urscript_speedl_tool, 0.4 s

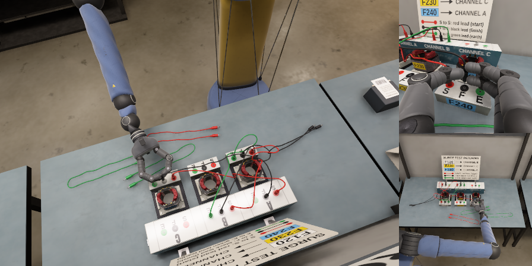R -187 905 283, 52 19 -83, -85 2 -52, 2, tips 0 -14 159, 15 8 160, -15 13 160. Base. Camera 992, -4 89 46, 100 5 0

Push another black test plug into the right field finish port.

speedl(in_tool([-0.030, 0.000, 0.006, 0.00, -0.02, 0.01]), a=5)
rq_move(255)
set_thumb([0.000, 0.011, -0.008])
set_index([0.000, -0.009, -0.005])
set_middle([0.000, -0.010, -0.005])
set_base([0.000, 0.000, 0.000])
